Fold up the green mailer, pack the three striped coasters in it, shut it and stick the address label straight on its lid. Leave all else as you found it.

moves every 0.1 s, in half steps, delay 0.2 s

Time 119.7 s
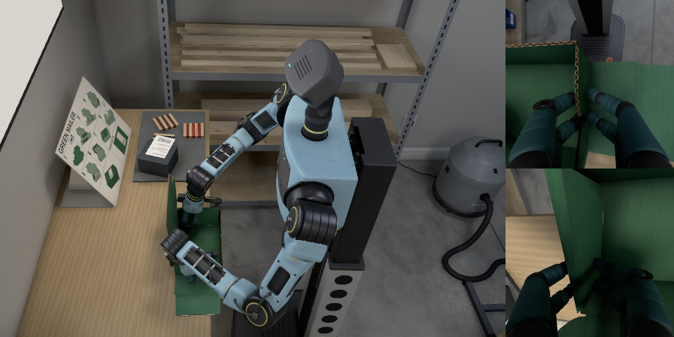C545 R465822513480597513505514401013t518481629i519510625m481509627r481481629e517768570 L479826460528594519509517402000t519502630i519488631m481491630r481504628e525775404

R502504499t500520489i500480488m500483491r500539467
R502504499t500519490m500482491
R501504502
R502502503497496499500
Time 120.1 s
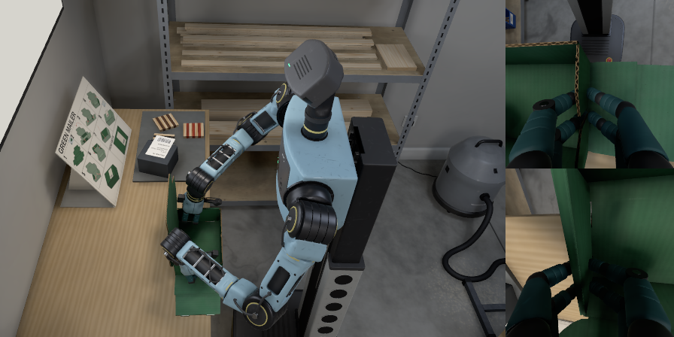C545 R464823514480597515504516401002t518486627i519504623m481505625r481486627e516768569 L479826460528594519509517402000t519502630i519488631m481491630r481504628e525775404

R500502504487494499500
R502500506477494498500
R502500506469492496500
R502500506466492495500
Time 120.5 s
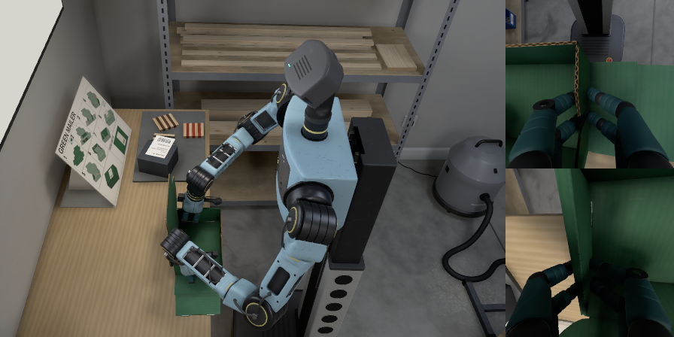C545 R464823514480597511506513401002t518486627i519505623m481505626r481487627e517768571 L479826460528594519509517402000t519502630i519488631m481491630r481504628e525775404

R500500504475492497500i500477486m500479489r500537467
hold
Ri500475484m500478487
hold
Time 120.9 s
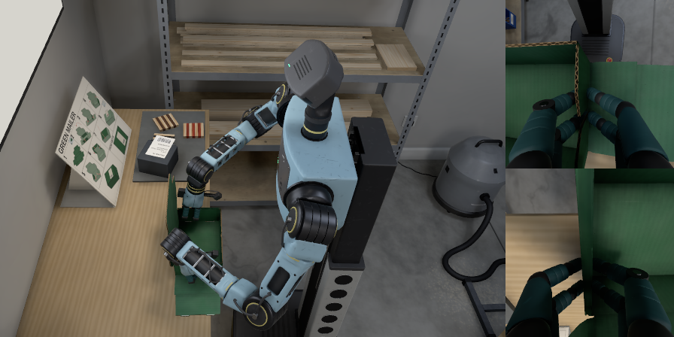C545 R464822514482598495509497400003t518488626i519507625m481507627r481488627e521766577 L479826460528594519509517402000t519502630i519488631m481491630r481504628e525775404

Rt500516491i500474482m500477486
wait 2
R502504499t500511495i500480489m500484492r500531476 L503508498
R500506500t500507497i500486493m500491496r500526481 L503502498
R497508499500498504500t500504499i500490496m500494498r500522486 L499500498
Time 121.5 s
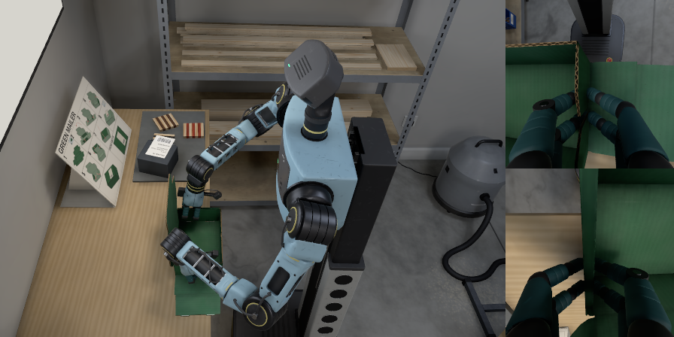C545 R464822514482598493509495401003t518488626i519507625m481507627r481488626e521765578 L479826460528594519509517402000t519502630i519488631m481491630r481504628e525775404

R490508499500498512500t500502500i500492497m500495498r500519489 L492500498
R482508497502500522500t500501500i500494498m500496498r500516491 L479500497
R472508496503500531500t500499501m500497499r500514493 L467500497
R464508495503500536500i500495498 L459500495
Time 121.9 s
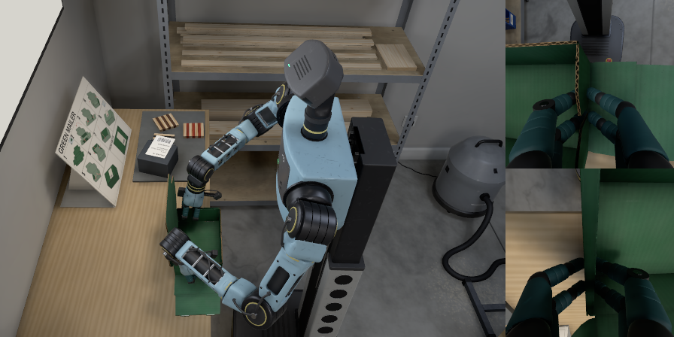C545 R464823514479598493509495401005t518487627i519509626m481509628r481488626e522765578 L479826460529594519509517402000t519502630i519488631m481491630r481504628e525775404

R462508496503500538500t500498501i500495499m500497499r500512494 L459500495
R469506496502500534500i500496499m500498499 L465502496
R479504497502500529500i500495498m500493496r500506499 L475502497
R489504497501502532500r500505499 L485504498
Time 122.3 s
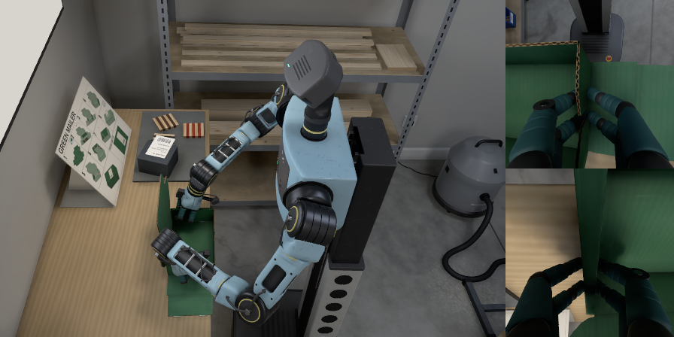C545 R458824514462592495509498400007t518486628i519510627m481510628r481489626e523766578 L473826459529594519509517402000t519502630i519488631m481491630r481504628e521774406

R494504499500502538500i500495498 L493508500
R502506499500502545500m500494497 L497512499
R504506500499500548500i500497499m500495497 L499514498
R504508500497500544500 L501516497
